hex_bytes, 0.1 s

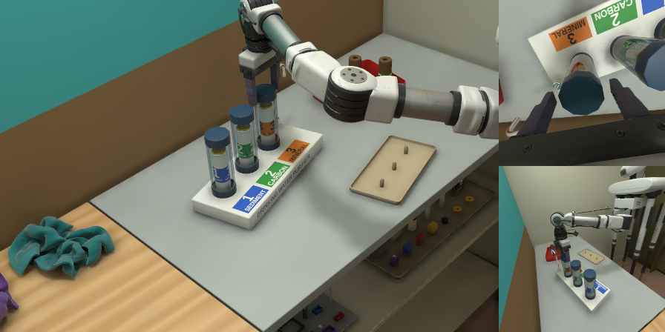R -38 901 1539, 0 100 1, -64 1 -77, 78. Base. Camera 1949, -5 59 81, 100 8 0

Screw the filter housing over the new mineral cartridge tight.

8647F370F8008008004AE800800800
